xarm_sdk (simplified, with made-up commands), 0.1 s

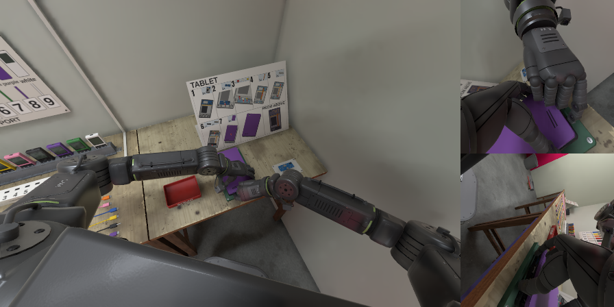R 394 28 25, 46 32 -83, -57 82 0, 36, tips 18 6 105, 17 72 106, 5 37 55, -8 34 50, -18 33 45. L 427 50 31, -1 -3 -100, -56 83 -2, 81, tips 13 19 100, 17 -97 100, 4 -96 102, -10 -96 99, -24 -88 85. Base. Head 13 54. Camera 118 13 643, 57 13 -81, 22 -97 0
right.set_servo_cartesian([394.2, 28.5, 24.6, -180.0, 33.8, -145.4])
right.set_gripper_position(376)
right.move_thumb(18.0, 6.3, 104.7)
right.move_index(16.9, 71.8, 106.3)
right.move_middle(5.4, 37.1, 55.4)
right.move_ring(-8.2, 33.7, 50.0)
right.move_little(-17.8, 33.2, 45.2)
left.set_servo_cartesian([426.7, 50.2, 30.8, -178.8, -1.5, -146.0])
left.set_gripper_position(850)
left.move_thumb(13.2, 18.6, 99.5)
left.move_index(17.4, -96.7, 100.1)
left.move_middle(3.8, -96.5, 101.8)
left.move_ring(-10.3, -96.5, 98.9)
left.move_little(-23.9, -88.3, 85.5)
base.move(0.0, 0.0, 0.0)
head.move(12.9, 54.4)

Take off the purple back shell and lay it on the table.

right.set_servo_cartesian([401.8, 32.6, 21.3, -180.2, 34.3, -146.1])
right.set_gripper_position(414)
right.move_thumb(13.0, 3.3, 104.7)
right.move_index(12.9, 74.8, 105.3)
right.move_middle(5.4, 37.1, 56.4)
right.move_ring(-8.2, 34.6, 49.1)
right.move_little(-17.8, 34.2, 45.2)
left.set_servo_cartesian([432.1, 53.6, 41.7, -178.7, -1.0, -146.0])
left.move_thumb(12.4, -18.7, 104.8)
left.move_index(16.7, -72.2, 105.9)
left.move_middle(4.3, -82.6, 103.8)
left.move_ring(-9.8, -87.8, 101.7)
left.move_little(-23.9, -88.1, 85.6)
base.move(-0.3, -0.1, 0.0)
